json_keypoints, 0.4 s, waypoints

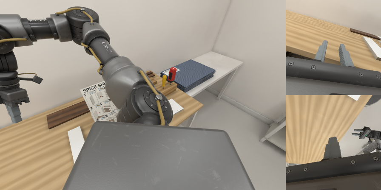R 531 -306 348, 10 33 -94, -96 26 -1, 0. L 459 -9 60, 78 -63 -1, -63 -78 1, 32. Base. Head -85 42. Camera 57 -83 698, 6 -74 -67, -100 -9 0
{"right": {"points": [518.2, -345.4, 460.3, 540.4, -308.2, 348.0, 521.1, -302.9, 347.7]}, "left": {"points": [365.2, 65.9, 60.5, 442.5, -29.5, 59.7, 475.0, 10.9, 59.3]}, "base": [0.0, 0.0, 0.000], "head": [-1.484, 0.732]}

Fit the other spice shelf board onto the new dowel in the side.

{"right": {"points": [570.0, -420.5, 360.1, 586.3, -409.9, 241.3, 566.3, -413.2, 239.9]}, "left": {"points": [365.8, 65.8, 60.4, 443.0, -29.6, 59.5, 475.5, 10.8, 59.1]}}
